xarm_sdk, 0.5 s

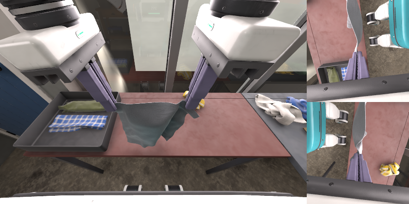R 309 -92 1096, 2 4 -100, 100 -1 2, 2. L 310 105 1085, 0 -11 -99, -100 1 0, 2. Base. Head 0 49. Camera 148 0 1282, 66 0 -75, 0 -100 0
right.set_servo_cartesian([308.9, -91.6, 1095.8, 179.1, -2.1, 89.6])
right.set_gripper_position(12)
left.set_servo_cartesian([310.2, 105.4, 1085.3, -180.0, -6.6, -90.6])
left.set_gripper_position(13)
base.move(0.0, 0.0, 0.0)
head.move(-0.1, 48.8)

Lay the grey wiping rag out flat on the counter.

right.set_servo_cartesian([299.2, -91.8, 1084.7, 180.1, -3.1, 89.5])
right.set_gripper_position(0)
left.set_servo_cartesian([300.9, 105.5, 1076.0, -180.0, -4.2, -90.5])
left.set_gripper_position(0)
base.move(0.0, 0.1, 0.0)
